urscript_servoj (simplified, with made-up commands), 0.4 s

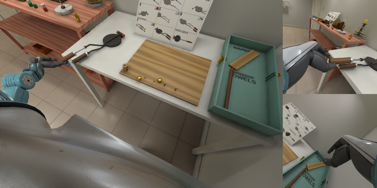R joints 51 24 -8 111 30 -80 8, 624 -241 290, 49 11 -87, 84 19 50, 12, tips 15 28 124, 15 67 126, 6 44 74. L joints -23 25 49 106 45 -34 63, 362 622 65, 82 -17 -55, -21 -98 0, 6, tips 16 -33 124, 16 -63 125, 6 -45 63. Torso joints 276. Base. Head 26 59. Camera 141 30 514, 46 23 -86, 45 -90 0
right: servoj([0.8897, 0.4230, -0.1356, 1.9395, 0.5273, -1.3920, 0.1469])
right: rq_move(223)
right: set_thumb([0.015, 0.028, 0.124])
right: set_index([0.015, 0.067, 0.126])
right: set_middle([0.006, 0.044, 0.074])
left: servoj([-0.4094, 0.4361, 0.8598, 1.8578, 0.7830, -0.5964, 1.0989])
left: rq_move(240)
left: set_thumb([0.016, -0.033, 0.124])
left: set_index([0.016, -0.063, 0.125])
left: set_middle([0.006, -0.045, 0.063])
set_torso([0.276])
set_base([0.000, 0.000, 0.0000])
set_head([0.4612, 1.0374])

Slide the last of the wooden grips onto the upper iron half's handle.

right: rq_move(222)
right: set_thumb([0.015, 0.028, 0.125])
right: set_index([0.016, 0.067, 0.126])
left: servoj([-0.2348, 0.4333, 0.7766, 1.8292, 0.6210, -0.6702, 1.1564])
left: rq_move(255)
left: set_thumb([0.019, -0.061, 0.112])
left: set_index([0.021, -0.032, 0.110])
